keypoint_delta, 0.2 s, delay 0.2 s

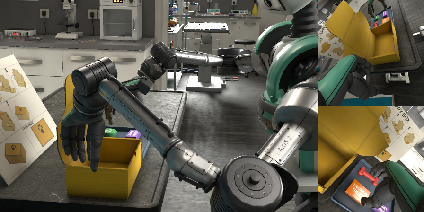R -93 382 1328, -3 100 2, -100 -3 2, 66, tips 15 6 125, 21 87 126, 4 87 126, -12 88 122, -27 86 110. L -135 350 920, 0 100 -1, 36 -1 -93, 41, tips 15 -19 125, 21 -75 125, 4 -75 126, -12 -76 121, -28 -78 109. Base. Camera 484, 0 25 97, 100 -2 0

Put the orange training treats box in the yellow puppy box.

R499501507500499484511503507t500501500m500500500r500500500l499504499 L500500500502500496498500504t500500500i500500500m500500500r500500500l500500500 B500500500
